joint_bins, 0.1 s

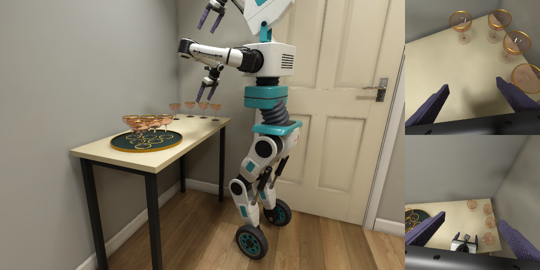R joints 145 -5 -82 51 -77 103 -123, 458 59 1384, 59 7 -80, 7 -100 -4, 128. L joints 104 28 -107 122 64 -76 101, 469 74 935, 50 -3 -86, 2 -100 4, 112. Torso joints 346. Base. Camera -525 1229 1114, 63 -73 -28, -76 -66 0

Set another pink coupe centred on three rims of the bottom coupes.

128 127 128 126 128 128 127 255 127 116 130 119 128 132 119 222 127 128 128 128
